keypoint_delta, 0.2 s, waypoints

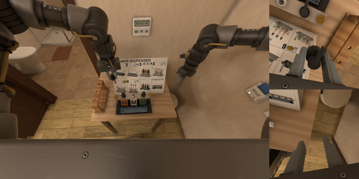R 313 486 403, 0 100 0, 88 0 48, 34. L -132 424 374, -1 100 0, -97 -1 -22, 29. Base. Head 0 56. Camera 1496, 0 83 56, 100 0 0

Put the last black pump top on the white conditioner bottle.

R500500500501501501501501501 L555501484531501507475500497 B500500500 E500499
